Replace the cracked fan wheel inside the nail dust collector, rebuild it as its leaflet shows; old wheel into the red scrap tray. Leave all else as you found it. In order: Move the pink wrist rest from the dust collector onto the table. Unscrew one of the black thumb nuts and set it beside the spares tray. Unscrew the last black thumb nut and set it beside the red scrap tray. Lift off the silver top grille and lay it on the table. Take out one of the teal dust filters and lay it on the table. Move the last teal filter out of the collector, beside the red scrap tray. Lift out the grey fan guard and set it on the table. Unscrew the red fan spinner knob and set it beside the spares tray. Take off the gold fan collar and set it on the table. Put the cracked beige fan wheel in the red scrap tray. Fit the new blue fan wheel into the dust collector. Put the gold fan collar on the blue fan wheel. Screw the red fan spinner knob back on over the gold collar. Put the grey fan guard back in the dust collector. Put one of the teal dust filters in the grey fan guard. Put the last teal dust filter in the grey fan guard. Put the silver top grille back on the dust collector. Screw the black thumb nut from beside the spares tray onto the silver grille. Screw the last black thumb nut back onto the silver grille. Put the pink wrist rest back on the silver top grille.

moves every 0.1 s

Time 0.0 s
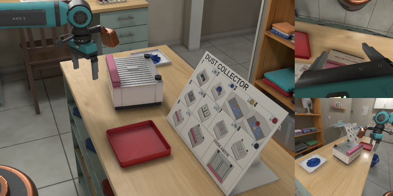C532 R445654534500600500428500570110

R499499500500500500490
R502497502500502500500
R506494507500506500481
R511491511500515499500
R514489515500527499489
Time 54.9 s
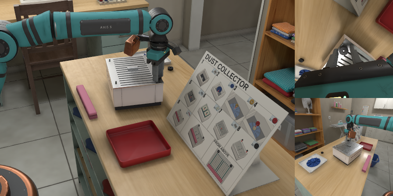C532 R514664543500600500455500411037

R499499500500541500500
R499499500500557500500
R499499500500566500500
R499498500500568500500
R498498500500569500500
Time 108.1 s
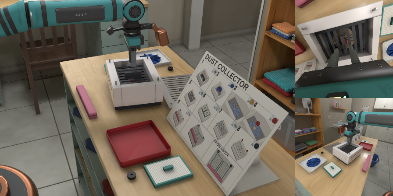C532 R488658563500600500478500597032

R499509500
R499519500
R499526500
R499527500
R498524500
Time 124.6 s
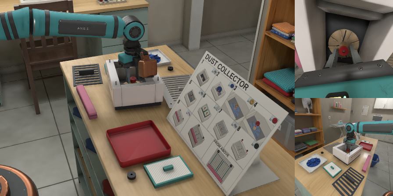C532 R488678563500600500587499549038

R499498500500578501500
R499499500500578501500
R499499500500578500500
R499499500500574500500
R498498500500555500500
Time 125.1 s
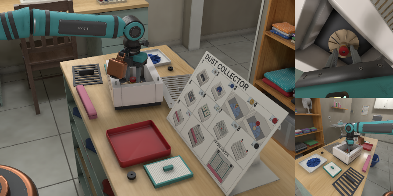C532 R488678563500600500587500451038

hold
hold
hold
hold
hold
R499499500500500500462
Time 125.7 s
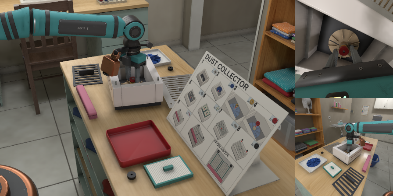C532 R488678563500600500576500435038

hold
hold
hold
R499499500500496500500
R499498500500477500500
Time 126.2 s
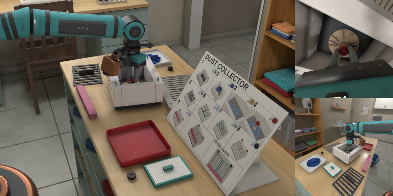C532 R488678563500600500577500437028

R499498500500454500500
R499498500500436500500
R499498500500427500500
R499498500500424500500
R499498500500422500500
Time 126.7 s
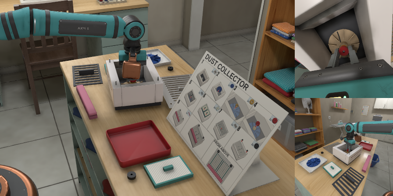C532 R488677563500600500599500516028

R499498500500422500500
R499498500500422500500
R499498500500422500500
R499498500500422500500
R499498500500422499500
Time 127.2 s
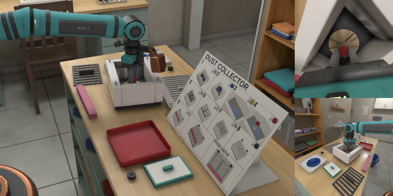C532 R488677563500600500536500593028

R499498500500422499500
R499498500500422500500
R499498500500422500500
R499498500500422500500
R499498500500422500500
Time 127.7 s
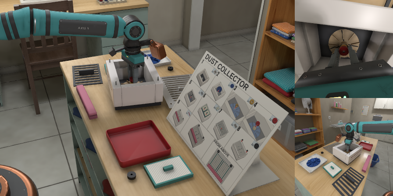C532 R488677563500600500438500578028

R499498500500422500500
R499498500500422500500
R499498500500422500500
R499498500500422500500
R499498500500422500500
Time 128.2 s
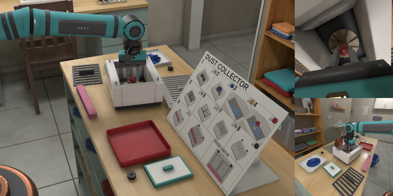C532 R488677563500600500401500486028

R499498500500422500500
R499498500500422500500
R499498500500426500510
R499498500500445500500
R499498500500467500500
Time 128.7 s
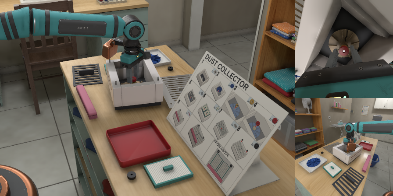C532 R488677563500600500453500412038

hold
R499499500500500500500
R499499500500522500500
R499499500500546500500
R498499500500565500500
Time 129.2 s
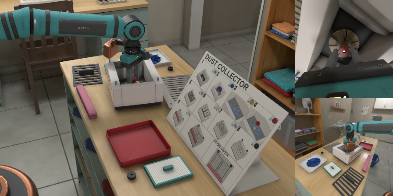C532 R488677563500600500437500422038

R498499500500574500500
R498498500500577500500
R499498500500578500500
R499498500500578500500
R499499500500578499500
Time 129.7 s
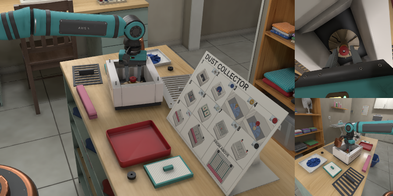C532 R488677563499600500401499513038

R498499500500578499500
R498498500500578499500
R498498500500578499500
R499498500500578500500
R499499500500578500500
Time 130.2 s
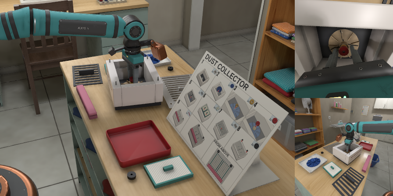C532 R488677563500600500462500592038

R499499500500578500500
R499499500500578500500
R498498500499578500500
R499498500499578500500
R499498500499578500500
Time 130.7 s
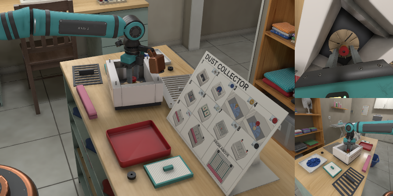C532 R488677563500600500560500580038

R499498500500578500500
R499499500500578500500
R498499500500578500500
R499499500500578500500
R499499500500578500500
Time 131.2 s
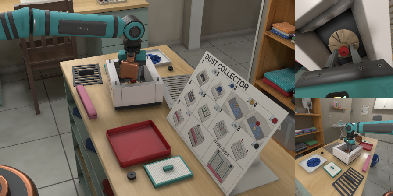C532 R488677563500600500599500488038

R499498500500574500500
R499498500500555501500
hold
hold
R498499500500504500500
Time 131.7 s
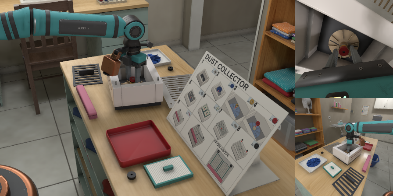C532 R488677563500600500576500435038

hold
hold
hold
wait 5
R498498500500500500462
hold
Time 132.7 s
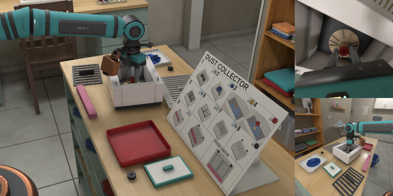C532 R488677563500600500576500435029

hold
hold
R498498500500487500500
R498498500500465500500
R498498500500444500500
R498498500500430500500
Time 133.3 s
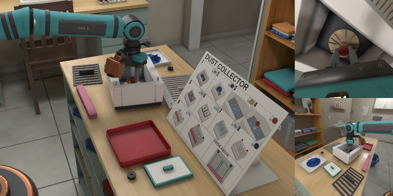C532 R488677563500600500590500457028

R498498500500424500500
R498498501500422500500
R498498501500422500500
R498498501500422500500
R498498500500421500500
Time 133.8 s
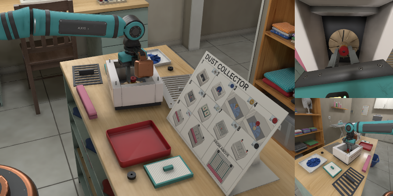C532 R488677563500600500584500554028

R498498500500421500500
R498498500500421500500
R498498500500421500500
R498498501500421500500
R498498501500421500500
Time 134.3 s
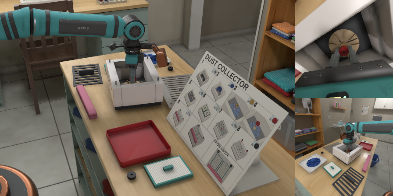C532 R488677563500600500496500600028

R498498501500421500500
R498498501500421500500
R498498500500422500500
R498498500500422500500
R498498500500422500500
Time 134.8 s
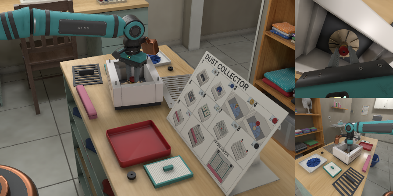C532 R488677563500600500412500547028

R498498500500421500500
R498498501500421500500
R498498501500421500500
R498498501500422500500
R498498501500422500500
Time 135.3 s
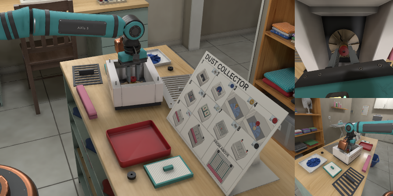C532 R488677563500600500415500447028

R498498501500434500510
R498498501500456500500
hold
R499498500
R499499499500510501500
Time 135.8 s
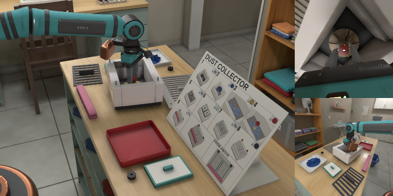C532 R488677563500600500459500409038

R499499499500534500500
R499499500500556500500
R499499500500570500500
R499498500500576500500
R499498500501578500500
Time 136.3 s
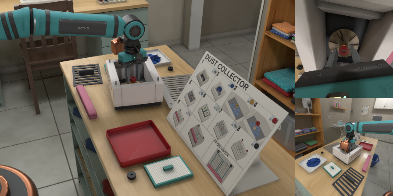C532 R488677563500600500412500453038

R498498500500578499500
R498498500500578499500
R498499500500578499500
R499499500500578499500
R499499500500578500500
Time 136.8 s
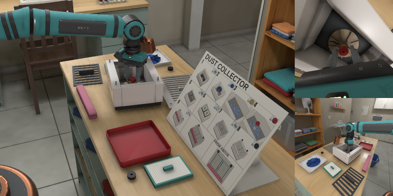C532 R488677563500600500415500552038

R499498500500578500500
R499498500500578500500
R498498500500578499500
R498498500500578499500
R498499500500578499500
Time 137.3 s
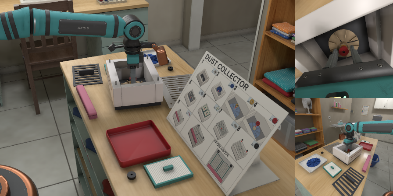C532 R488677563500600500502500600038

R499499500500578500500
R499499500500578500500
R499499500500578500500
R499498500500578500500
R499498500500578501500
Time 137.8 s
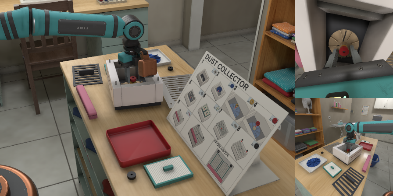C532 R488677563501600501587499549038

R499498500500578501500
R499499500500578501500
R499499500500578500500
R498499500500565500500
R498498500500543500500
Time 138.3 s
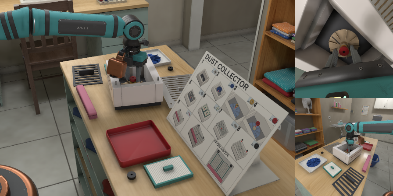C532 R488677563501600500587500451038

R499498500500522501500
hold
R499499500
R499499500500500500500
hold
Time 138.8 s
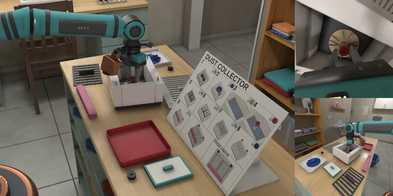C532 R488677563500600500576500435038

R498498500500500500462
hold
R498498500500500500500
hold
R498498500500487500500
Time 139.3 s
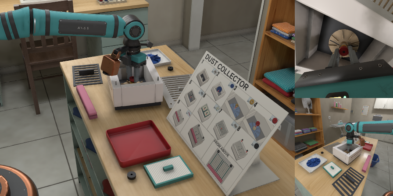C532 R488677563500600500576500435028

R498498500500465500500
R498497500500443500500
R498497500500430500500
R498497500500424500500
R498497500500422500500
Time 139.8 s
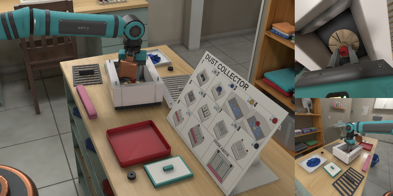C532 R488677563500600500600500506028

R498497500500421500500
R498497500500421500500
R498497500500422500500
R499497500500422500500
R499497500500422500500
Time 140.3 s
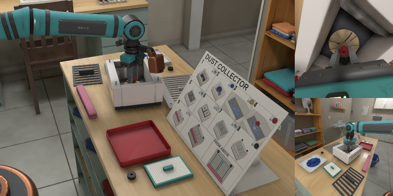C532 R488677563500600500545500589028

R499496500500422500500
R499496500500422500500
R499496500500422500500
R499496500501422500500
R499496501501421500500
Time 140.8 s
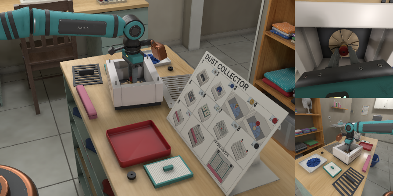C532 R488677563500600500446500584028

R499496501500421500500
R499496501500421500500
R498496501500422500500
R498496501500422500500
R498496501500422500500
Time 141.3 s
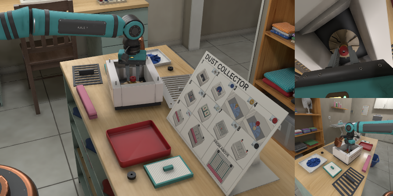C532 R488677563501600500400501495028

R498496501500422501500
R498496501500422501500
R498496500500422501500
R498495500500422501500
R498495500500422500500
